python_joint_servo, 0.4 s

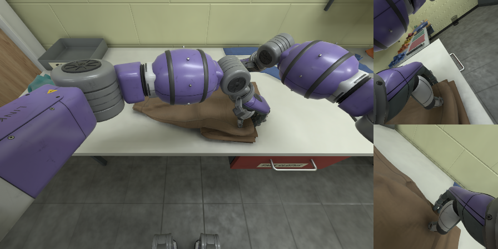R joints 96 41 -71 76 57 -55 26, 667 -207 855, 0 1 -100, 98 20 0, 33, tips 15 23 124, 21 71 125, 4 71 125, -13 70 122. L joints 105 2 -91 81 79 -49 -4, 457 -208 856, 0 0 -100, -14 99 0, 32, tips 15 -23 124, 21 -70 126, 4 -70 125, -12 -70 121. Torso joints 392. Base. Head 0 55. Camera 171 0 1261, 57 0 -82, 0 -100 0
right.servo_j([1.675, 0.710, -1.235, 1.326, 1.003, -0.956, 0.450])
right.gripper.move(0.033)
right.move_thumb(0.015, 0.023, 0.124)
right.move_index(0.021, 0.071, 0.125)
right.move_middle(0.004, 0.071, 0.125)
right.move_ring(-0.013, 0.070, 0.122)
left.servo_j([1.834, 0.035, -1.592, 1.408, 1.371, -0.857, -0.065])
left.gripper.move(0.032)
left.move_thumb(0.015, -0.023, 0.124)
left.move_index(0.021, -0.070, 0.126)
left.move_middle(0.004, -0.070, 0.125)
left.move_ring(-0.012, -0.070, 0.121)
torso.move(0.392)
base.move(0.000, 0.000, 0.000)
head.move(0.001, 0.960)

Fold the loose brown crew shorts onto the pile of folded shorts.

right.servo_j([1.676, 0.711, -1.234, 1.329, 1.004, -0.959, 0.450])
right.gripper.move(0.032)
right.move_ring(-0.012, 0.072, 0.122)
left.servo_j([1.836, 0.035, -1.591, 1.409, 1.371, -0.858, -0.064])
left.move_index(0.021, -0.071, 0.125)
left.move_middle(0.004, -0.071, 0.125)
left.move_ring(-0.012, -0.071, 0.121)
